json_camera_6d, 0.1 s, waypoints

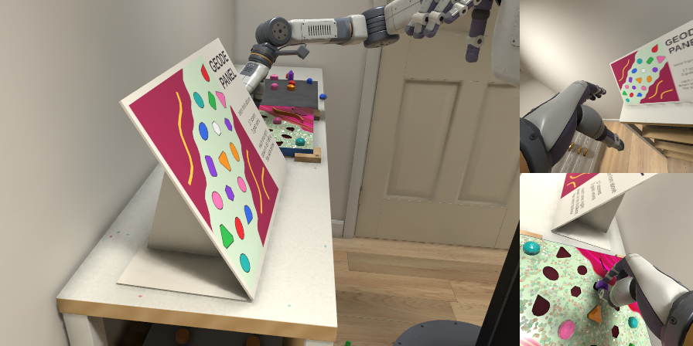R -30 -130 1046, -6 89 44, -60 32 -73, 3, tips 16 35 124, 16 61 125, 7 45 63, -11 43 56, -22 42 50. L 248 -176 566, -34 89 30, 86 15 49, 96, tips 15 12 123, 21 -106 124, 4 -106 125, -13 -107 122, -28 -104 102. Base. Camera 1257, 2 -89 -45
{"right": {"position": [-0.030, -0.130, 1.046], "rotation": [0.796, 0.311, -0.520, -0.603, 0.321, -0.730], "gripper": 0.003, "thumb": [0.016, 0.035, 0.124], "index": [0.016, 0.061, 0.125], "middle": [0.007, 0.045, 0.063], "ring": [-0.011, 0.043, 0.056], "little": [-0.022, 0.042, 0.050]}, "left": {"position": [0.248, -0.176, 0.566], "rotation": [-0.393, -0.427, 0.814, 0.856, 0.155, 0.494], "gripper": 0.096, "thumb": [0.015, 0.012, 0.123], "index": [0.021, -0.106, 0.124], "middle": [0.004, -0.106, 0.125], "ring": [-0.013, -0.107, 0.122], "little": [-0.028, -0.104, 0.102]}, "base": [0.000, 0.000, 0.000]}

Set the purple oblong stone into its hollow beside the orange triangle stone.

{"right": {"position": [-0.029, -0.124, 1.050], "rotation": [0.790, 0.325, -0.519, -0.609, 0.321, -0.726], "gripper": 0.000, "thumb": [0.016, 0.044, 0.121], "index": [0.018, 0.052, 0.122], "middle": [0.007, 0.044, 0.064], "ring": [-0.011, 0.043, 0.055], "little": [-0.022, 0.042, 0.050]}, "left": {"position": [0.247, -0.176, 0.566], "rotation": [-0.393, -0.427, 0.814, 0.856, 0.155, 0.494], "gripper": 0.096, "thumb": [0.015, 0.012, 0.123], "index": [0.021, -0.106, 0.124], "middle": [0.004, -0.106, 0.125], "ring": [-0.013, -0.107, 0.122], "little": [-0.028, -0.104, 0.102]}, "base": [0.000, 0.000, 0.000]}
